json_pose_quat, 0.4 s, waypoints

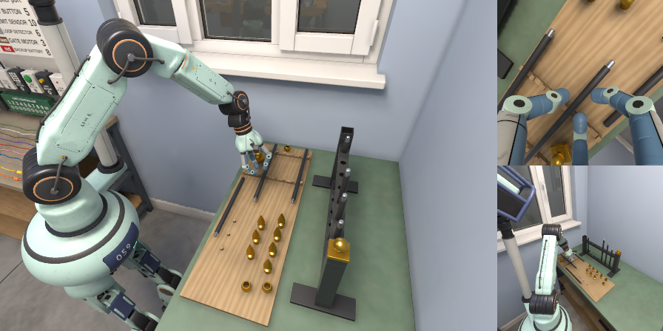R 417 375 128, 33 -10 -94, -93 -17 -31, 30, tips 0 -23 146, 20 12 147, -20 11 146. Base. Camera 646 -309 787, -27 69 -67, 95 32 -5
{"arm": {"position": [0.417, 0.375, 0.128], "rotation": [0.072, -0.749, 0.639, -0.160], "gripper": 0.030, "thumb": [0.000, -0.023, 0.146], "index": [0.020, 0.012, 0.147], "middle": [-0.020, 0.011, 0.146]}, "base": [0.000, 0.000, 0.000]}

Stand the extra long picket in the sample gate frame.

{"arm": {"position": [0.400, 0.390, 0.084], "rotation": [0.081, -0.701, 0.704, -0.081], "gripper": 0.028, "index": [0.019, 0.011, 0.146], "middle": [-0.019, 0.011, 0.146]}}
